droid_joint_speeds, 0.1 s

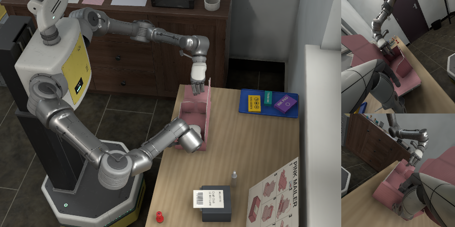R joints 67 50 -80 100 110 -40 -48, 591 -72 782, -1 12 -99, -7 99 12, 5, tips 16 37 133, 25 58 135, 6 59 134, -11 47 60. L joints 24 45 -20 108 87 -76 -47, 569 219 789, 3 -17 -99, -11 98 -17, 19, tips 14 -17 123, 19 -58 124, 7 -47 80, -11 -43 72. Torso joints 665. Base. Camera 806 -1146 2259, -17 63 -76, 98 19 -6

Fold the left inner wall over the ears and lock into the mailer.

[0.00, 0.00, 0.00, 0.00, 0.00, 0.00, 0.00, 1.00, 0.000, 0.000, 0.000, 0.000, 0.000, 0.000, 0.000, 0.000, 0.000, 0.000, 0.000, 0.000, 0.17, 0.05, -0.10, 0.19, -0.09, -0.13, 0.39, 0.96, 0.010, -0.089, -0.020, 0.018, 0.084, -0.049, 0.001, 0.002, -0.031, 0.008, 0.000, -0.026, 0.000, 0.000, 0.000, 0.00]
